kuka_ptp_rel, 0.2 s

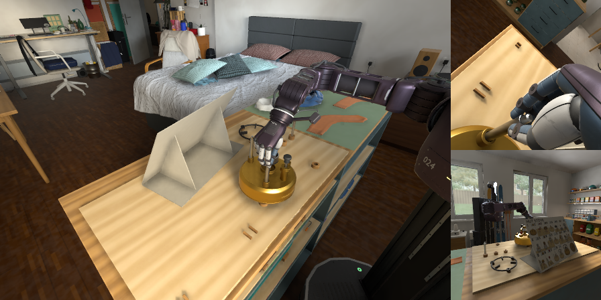R joints 90 54 -85 113 81 -58 17, 497 -110 182, 2 1 -100, 71 70 2, 3, tips 14 30 104, 20 46 105, 5 45 105, -8 35 47, -18 35 43. Torso joints 683. Base. Camera 627 379 573, -1 -82 -58, -100 2 -1

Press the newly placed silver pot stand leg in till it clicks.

PTP_REL {A1 0.19, A2 -0.06, A3 0.12, A4 -0.16, A5 0.29, A6 -0.20, A7 -0.15}
GRIP(0.0)
SET_thumb({thumb_x 1.0, thumb_y 0.7, thumb_z -0.5})
SET_index({index_x 0.2, index_y -0.6, index_z -1.0})
